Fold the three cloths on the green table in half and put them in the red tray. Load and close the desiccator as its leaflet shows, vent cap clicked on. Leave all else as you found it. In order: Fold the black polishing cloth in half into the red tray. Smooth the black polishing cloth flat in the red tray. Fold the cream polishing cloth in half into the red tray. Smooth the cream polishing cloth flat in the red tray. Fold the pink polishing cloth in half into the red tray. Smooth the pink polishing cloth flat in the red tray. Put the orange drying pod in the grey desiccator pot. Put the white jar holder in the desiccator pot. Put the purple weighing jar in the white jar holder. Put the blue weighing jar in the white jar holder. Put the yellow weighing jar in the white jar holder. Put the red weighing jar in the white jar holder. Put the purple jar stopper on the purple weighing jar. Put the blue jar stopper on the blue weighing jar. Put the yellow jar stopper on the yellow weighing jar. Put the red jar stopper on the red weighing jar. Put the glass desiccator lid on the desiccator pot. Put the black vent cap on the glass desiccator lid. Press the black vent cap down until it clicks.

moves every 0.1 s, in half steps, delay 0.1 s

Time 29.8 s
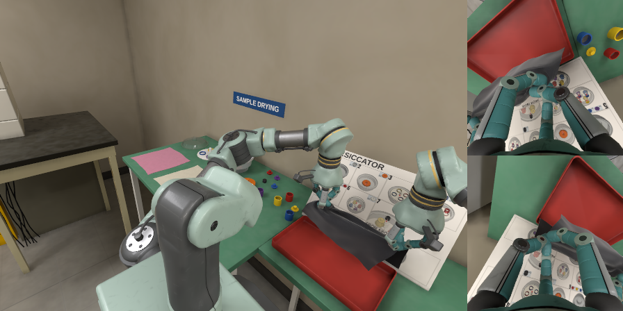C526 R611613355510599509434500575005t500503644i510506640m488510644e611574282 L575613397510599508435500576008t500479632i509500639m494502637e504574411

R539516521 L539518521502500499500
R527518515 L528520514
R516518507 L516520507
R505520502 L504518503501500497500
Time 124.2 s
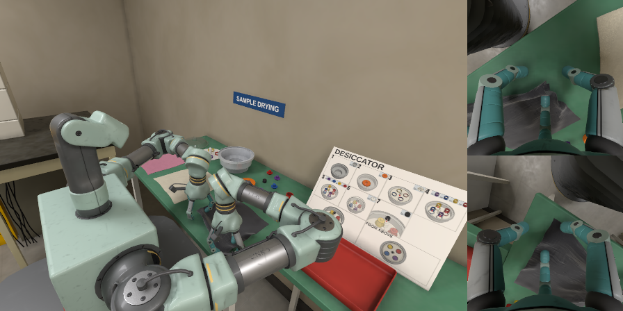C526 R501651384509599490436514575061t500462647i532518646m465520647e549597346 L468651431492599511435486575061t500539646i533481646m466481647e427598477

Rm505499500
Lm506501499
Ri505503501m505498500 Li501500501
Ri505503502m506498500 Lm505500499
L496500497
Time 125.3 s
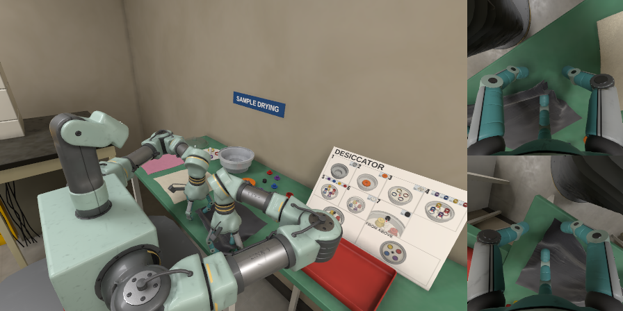C526 R500651384509599489436514575059t500462647i533518647m469519647e549597346 L467651431491599510435486575059t500539646i532480646m470481646e427598477

R503484501m501499499 L504482503500500500500m497499500
R505472504i502502500m499500499 L507472505i501500500
R507466505i497498499m497501500 L508466507i499500499
R509462509 L512462509500502500500m499500500
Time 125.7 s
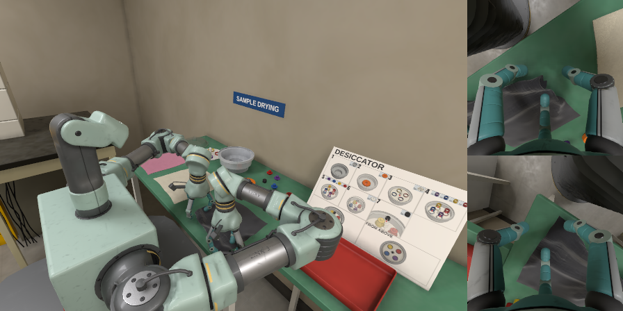C526 R501649384509599489435514575061t500462647i537522648m471518646e549595346 L468649431491599510435486575062t500539646i536481647m467481646e427596477

R511466512i497498499m497501500 L513464511
R514470517i498499500 L511470512i499500500
R519476522m499500500 L511476512
R521482525 L509482511
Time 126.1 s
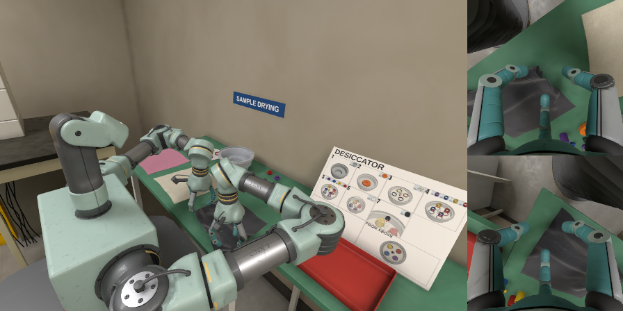C526 R503643386509599489436514575061t500462647i534520647m468519646e549591346 L470643433491599510436486576062t500539646i534481646m466481646e427592477

R523486528 L508486509
R523486528 L506486510
R523488528 L507488512
R521488525 L506488510
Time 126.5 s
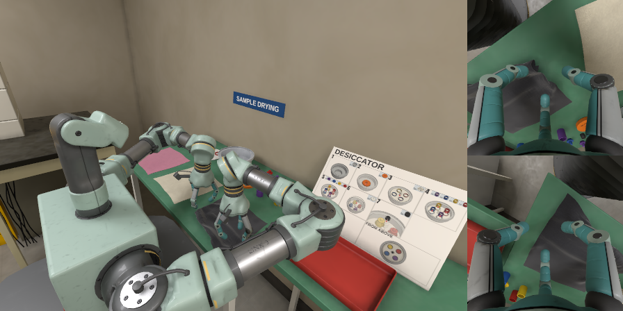C526 R507641391509599489436514575060t500462647i533519647m467519646e548588346 L472641436491599510436486576062t500539646i534481647m466481646e426589477

R517490522 L507490508
R512492514
R508494509 L501494502
L500496500
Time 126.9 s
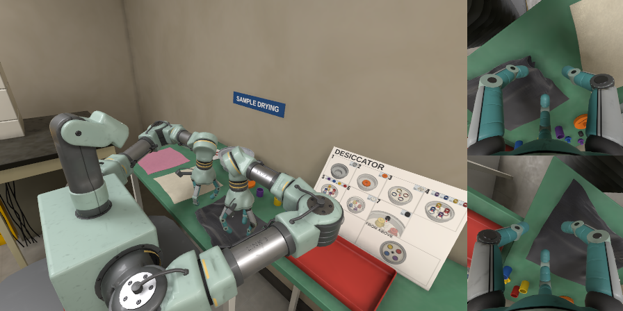C526 R511639396509599489436514575060t500462647i533519647m467519646e548586347 L473639438491599510436486575062t500539646i534481647m466481646e426588477

hold
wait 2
R499500498t500501500i498499500m501499500 L501500497i499500500m501500500
R502504499t500505499i494496498m506497499 L501502497500498500500t500496499i494503499m505503499
R503508501500498500500t500503500i498498500m502499500 L503508498t500497500i497502500m502501500
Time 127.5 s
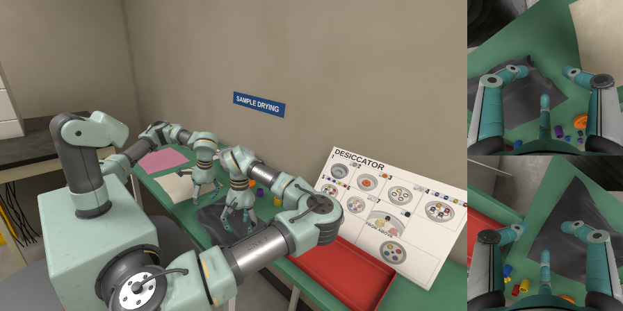C526 R511639396509599489436514575060t500462647i533519647m467519646e548585347 L473639438491599510436486576062t500539646i534481647m466481646e426588477

R505514502500496500500t500504499i495497499m504498499 L505514497500496500500i496502499m503502499
R508520502500494500500t500500501i501501501m499500501 L510520497500494500500t500493499i492505498m508505498
R511526503502494499500 L511526496500492500500t500499500i498501500m501501500
R511526503502494499500 L511526496t500495499i494503499m506503499
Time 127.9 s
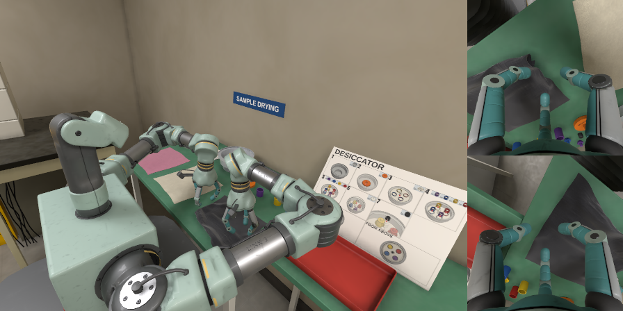C526 R512642397509599489434514574051t500466646i529516646m471517646e548587347 L474641438490599510434486574052t500535646i528484646m471483645e427590477

R505526502 L510526497500496500500t500502501i504497502m496498502
R503524501 L505524497t500502501i504498501
R499524498 L501524497
R499518498 L499518498
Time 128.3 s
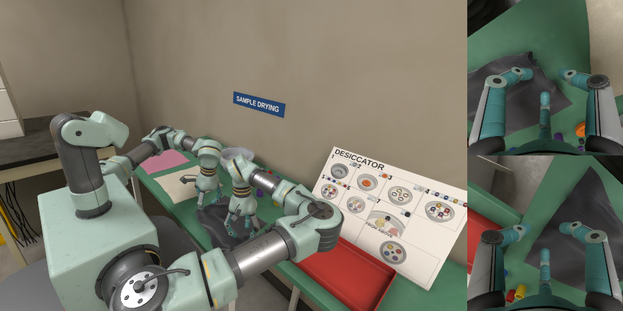C526 R514647398510599490432514572054t500465647i530518647m469517647e549590346 L476647437490599509432486572050t500534646i528484646m471484646e429593476

R499514498 L499514498
R499510498 L499510498
R499506498
hold
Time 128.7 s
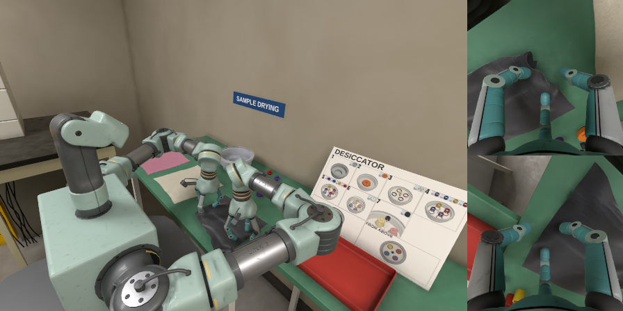C526 R514650398510599490432514572054t500465647i530518647m469517647e549592347 L476650438490599509432486572053t500535647i530483647m470483647e429596477

hold
R499498498
hold
L499498498
hold
R499500498 L497500499
R501502497 L497502499
R501506497 L497504499
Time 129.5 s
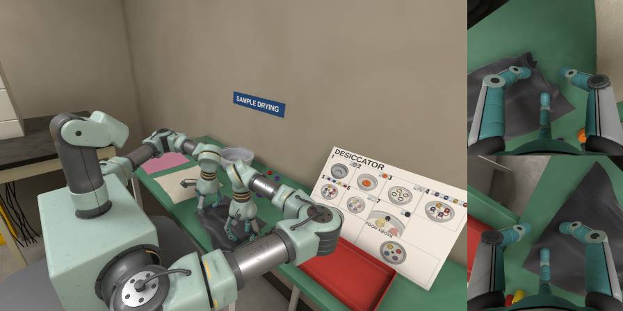C526 R514651398510599490432514572054t500465647i530518647m469517647e549593347 L476650438490599509432486572053t500535647i530483647m470483647e429596477

R500506496 L499504498
R498506497 L499504498
R500508496 L499504498
R501506497m501500500 L499506498
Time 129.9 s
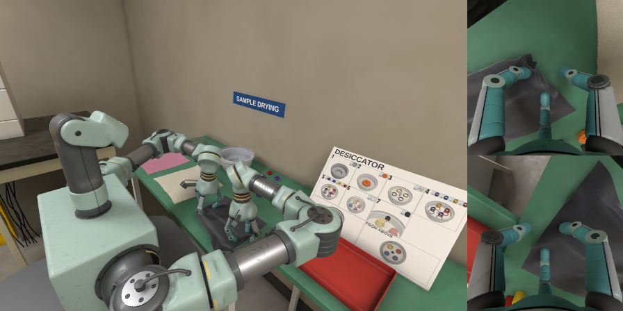C526 R514651398510599490432514572054t500465647i530517647m469517647e549593346 L476651438490599509432486572053t500535647i530483646m470483647e428597477

Li501499500
R499504498 L497504499m500499500
hold
Rm501501500
Li501499501
hold
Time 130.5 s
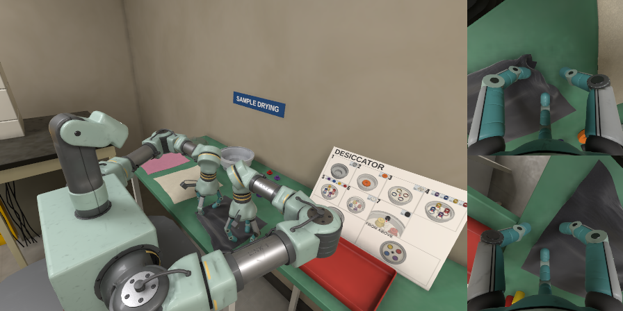C526 R514651398509599490432513572054t500465647i530517646m469517647e549594346 L476652438490599509432487572053t500535647i530483646m470483646e428597477

Lm500498501
hold
Rt500505500i497498501m504499500 Lt500495500i497501501m503500501
Rt500506499i496498500m505498500 L498504497i496502501m504502501
R497504499t500506499 L500504496t500495500i496503500
R498506501499498498500t500506500i496497500m504497500 Lt500495500i495503500m505502500
R498504501m504497500 L500504496t500495500i494503500m506502500
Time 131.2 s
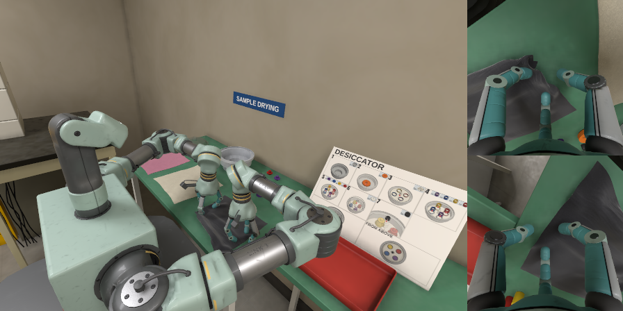C526 R514651398509599490432513572046t500471646i529516646m474516647e549594346 L476651437491599509432487572047t500530647i528484647m470485647e428597477

R498504501t500504500i500501500m504498500 L500504496t500495500i495503500
R498504501t500505500i500501500m504498500 Lt500495500i494503500m502499500
R498504501t500505500m505498500 L500506496t500495500i494503499
R497504502t500505500 L499504494t500495500i494503500
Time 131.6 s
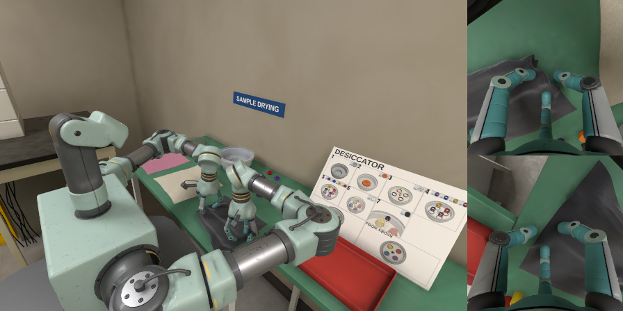C526 R514652398509599490432514572039t500477647i530515646m477513647e549594347 L477651437491599510432487572038t500523647i523487647m471486647e429597476

Rt500505500m505498500 L501504493501500502500t500495500i494503499
R496504500t500505500m505498500 Lt500495500i494503500m502497500
R496504500t500505500i499503501m506498500 L502504495t500495500i494503499
Rt500505500 L502504495t500495500i494502500
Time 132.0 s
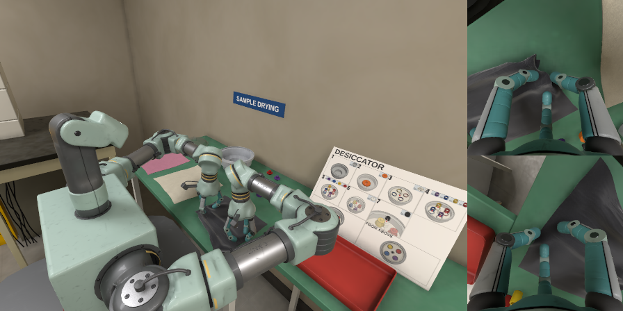C526 R513652399510599490432514572033t500483647i530514646m478511647e548594348 L477652437490599510432486572031t500517647i518490647m471488646e430597476

R495506498t500505500m507498500 Lt500495500i494502499
R493506499t500505500m507498499 L502504495t500495500i494502500
Rt500505500m507498499 Lt500495500i494502500
R493506499t500505500m508498499 L503506496t500494500i494502500
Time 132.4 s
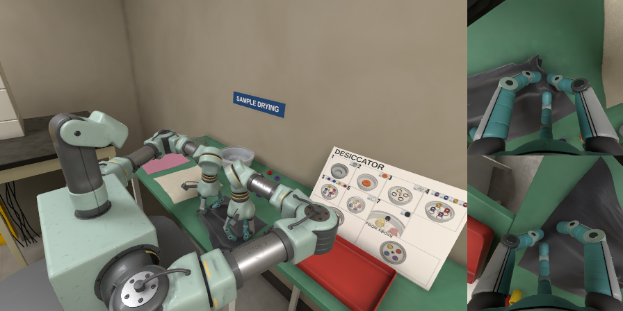C526 R513652399510599490432514572026t500489647i529513646m482508647e548594348 L477652436490599510432486572023t500512647i515493647m472488646e431597476

Rt500505500 L503506496t500494500i493502500
R495504503t500505500i501505501m506499500 L503506498t500494499i493502499
R495504503t500505500m506499500 L503504498t500493499i492502499
R495506503t500506500m506499500 L503506498t500493499i491502499
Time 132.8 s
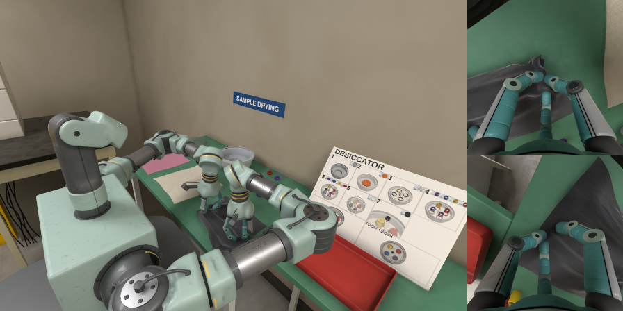C526 R512652400510599490432514572019t500494647i528512646m486506647e548594349 L478652435490599510432486572018t500507648i513496648m472486646e431597476

Rt500504498i497502500m505500498 L503506498t500497498i494500498m501498500
R496506500t500509495i491498498m511497495 L503506498t500492495i488503494m507503498
Rt500513492i485494496m516494491 Lt500487493i483506491m513507496
Rt500515492i484493495m518492490 L502504499t500484492i479508489m515508495
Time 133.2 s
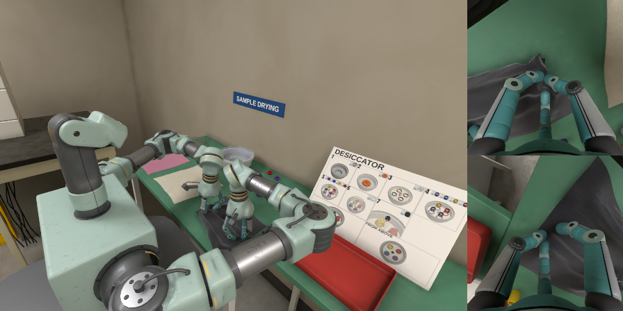C526 R512652400510599490432514572016t500495648i525513645m487505647e548594350 L478652435490599510432486572016t500506648i512497648m475486645e432597475

Ri489495496 Li480508489
hold
Ri498499500 Li480509489
hold
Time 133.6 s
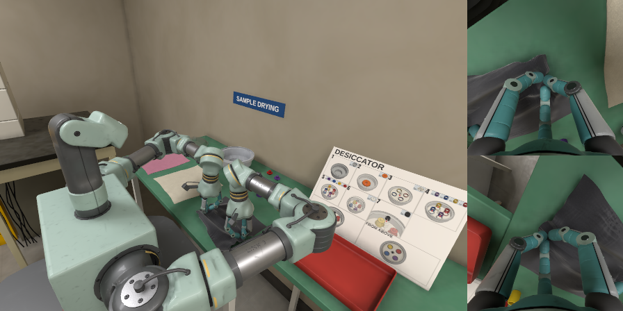C526 R512652400510599490432514572006t500496647i513507641m488506647e548594350 L478652435490599510432486572005t500505647i512495648m488493641e432597475

Lm501500500
Rm518491491
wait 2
Rt500514492 Li480510489
R497504499t500511494i500500499m515492492 Lt500489494i483508491m499500501
R498502497t500494498i508504502m502500497 L500504500t500506498i497500496m492495503
Rt500477500i517510504m486510499 L498504501t500523500i515490499m482490505
R500502496t500468500i520512505m479514500 L497502502t500533500i522485499m480488504
R502500495t500473500i515509503m478513501 Lt500528500i524484500m482490503
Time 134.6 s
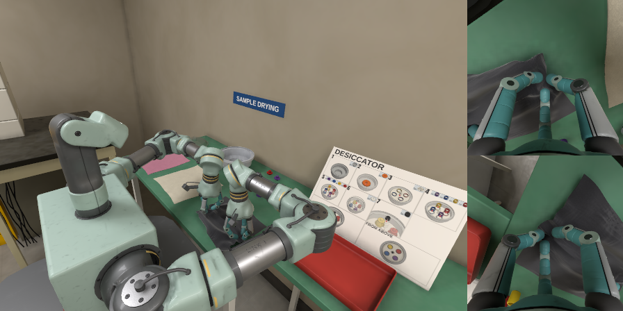C526 R512652400510599490432514572023t500484647i521512644m485508645e548594350 L478652435490599510432486572022t500517647i515493645m480488644e432597475

Rt500484499i514508502m480512501 L496498500t500516499i522485500m483491502
R502502495i513507502m484510500 Li517489499m486492501
Ri512507502m487508500 L497500502i513491499m487493501
R502502495i512506502m490506501 Li510494500
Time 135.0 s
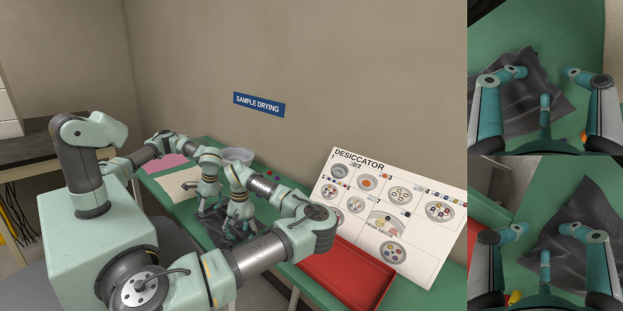C526 R513652399510599490432514572059t500462646i529517645m466520645e548594349 L478652436490599510432486572063t500539646i536479645m468481645e431597476

Ri512506502 L497500502i507496501m490495502
R501502493i512506502 Li505498502m492496502
Ri512505502m496501501 L497502502i503499502
R502502495m497500501 L497502502i501501502m494498502
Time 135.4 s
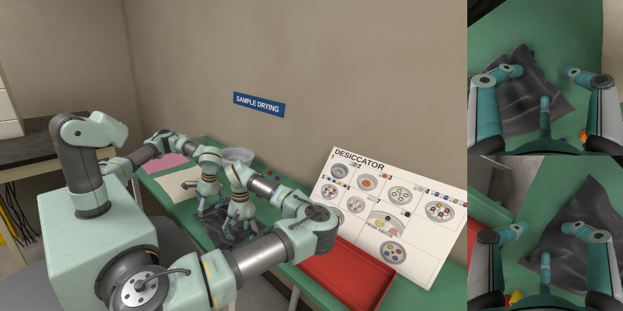C526 R513652399510599490432514572065t500461646i532520646m462523646e548594348 L477651436490599510432486572069t500539646i539476645m463478646e430597476

Ri511504503m498499502 L495502503i500502502m496498502
R502502495m499498502 Li499503502m496499502
R501504493i511503502 L495504503i498504501m497500501
R501504493i511502502m500496501 L495504503i498505501m497501501
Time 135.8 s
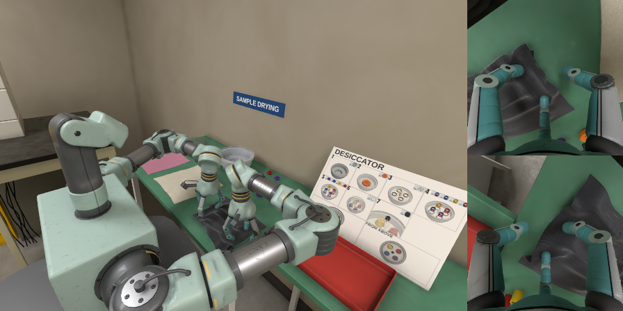C526 R514651399510599491432513572066t500461646i533522647m463523647e548593348 L477651436491599509432487572070t500539646i539475647m463477647e430597476

R501504493 L494504506i497506500m498502500
R502502492i511500501m501495500 Li497507500m499503500
Rm502496500 L493504504i496506500m499505500
R501504493i510498501 Lm499506500
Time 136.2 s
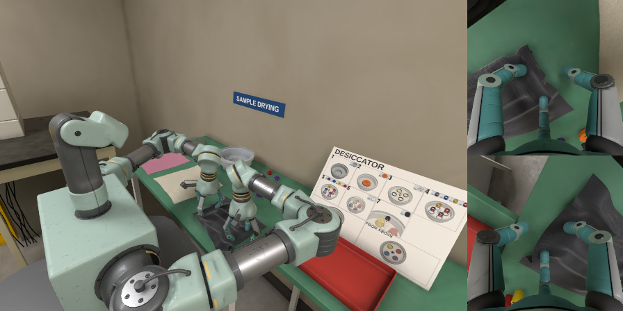C526 R514651398509599491432513572066t500461646i535523647m463520648e549593347 L477651437491599510432487572067t500539646i536480647m464475647e429597477

Rm502498499 Li497503500m500507500
R499502494i508497501 Li498501500m501508500
Ri507496501m501501499 Li498501500
Ri507496501 Li498501500m502506500
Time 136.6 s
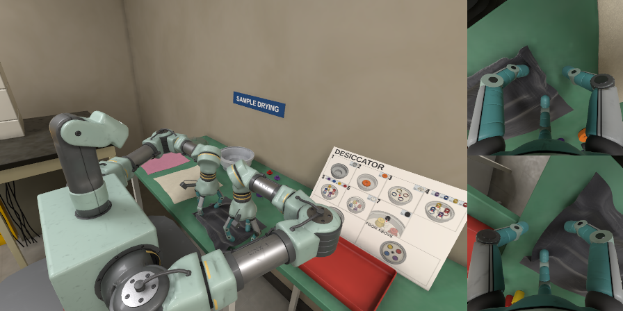C526 R514651398509599490432513572064t500461646i537522647m466518647e549593347 L476651437491599510432487572064t500539646i534482647m463480647e428597477

Ri505496501 Li498501500m503504500
Ri504496501m500501500 L498502501i498500499
Ri503495501 Lm503502499
Lm503501499
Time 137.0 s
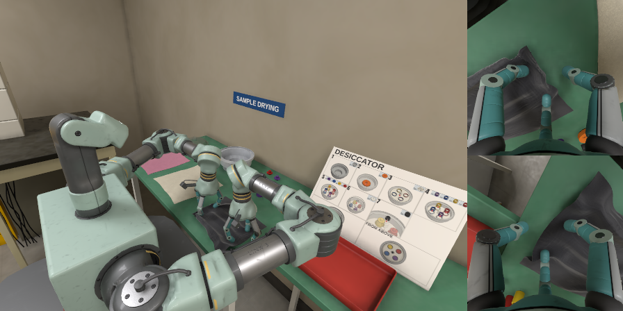C526 R514651398509599490432514572065t500461646i537521647m466519646e549593347 L476651437490599510432486572062t500539646i534482647m465483647e428597477

Ri502495500
Ri501495500 Li499500500m502500500
Rt500505500i495496499m505497500 Lt500495500i495503500m507502500
R498502497t500511500i488494499m510494500 Lt500488500i490505500m511504500
R499502498t500512500m510494500 L500500496m511504500
R498502501t500512500i489494499m510494500 Lt500488500i490506500m511505500
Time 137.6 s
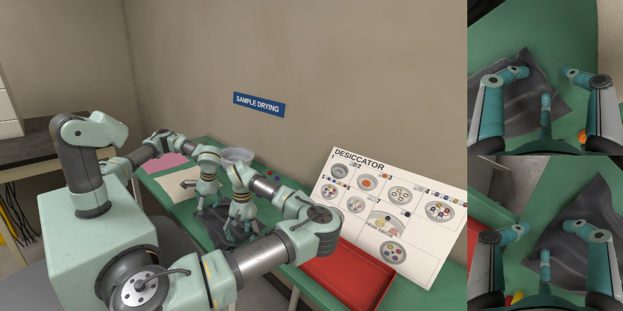C526 R514651398509599490432514572057t500466646i535520647m470517647e549593347 L476651438490599510432486572054t500535646i531482646m469484647e428597477

Rt500512500i488494500m510494500 L502500495t500488500i490506500m512505500
R497502502t500507500i488494500m509495500 L502502495t500490500i491505500m512505499
Rt500505500i499501500m505498500 Lt500497499i495503499m507502498
R499502503t500501500i496499499 L500502496t500499500i499501500m503500499
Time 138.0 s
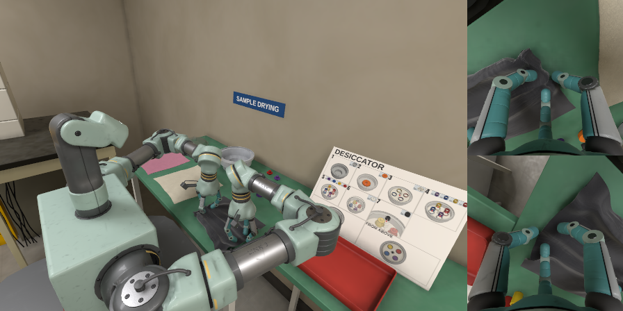C526 R513651398509599490432514572032t500480646i527514648m481510647e549593347 L477651437491599510432486572028t500520647i519489647m479489647e429597476

R500502504t500505499i491497497m505497498 L502500495t500499500i498501499m503501499
Rt500502500i492498500m502499500 L502500495t500494498i493504497m508504497
R497502504t500501500i493498500m501499500 L502500495t500490496i488506494m513506494
Rt500504499i495498498m505497498 L502502495t500490496i488507494m513506494
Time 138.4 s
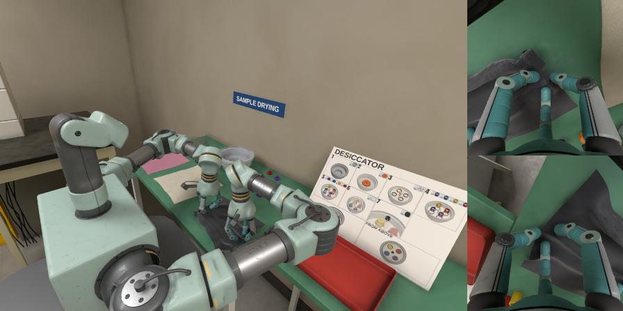C526 R513652399509599490432514572023t500484646i522512646m486508646e548593348 L477652437490599510432486572020t500517646i515491646m483491646e430597476

R497502502t500509496i489496495m511493494
Rt500511495i486495493m514492492 L503504496i493504497m507504497
R496502500i490495496m510494495 L501504497
R496502500t500503499i496498499m504497499 L501504497i494502498m505502498
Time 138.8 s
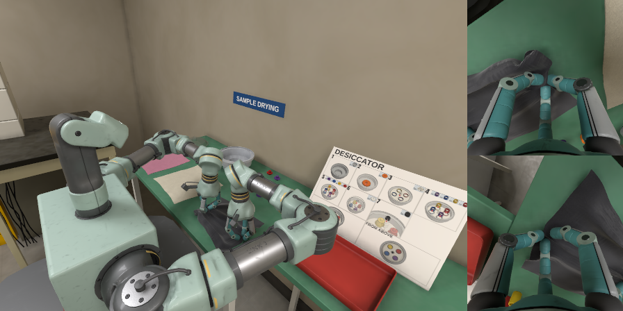C526 R513652399510599490432514572006t500491643i514508643m494503642e548594349 L477652436490599510432486572006t500511644i510495643m490495643e431597476

R496504500t500501500i499500500m502499500 L501504497t500497499i495501499m504501499
R497506499t500500501i501501501m500500501 L501504497t500498500i497500500m503500500
R499508498t500499502i502502502m498501502 Lt500499500i498499500m502499500
R501506497t500498502i504502502m497502502 Lt500500501i499499501m501498500
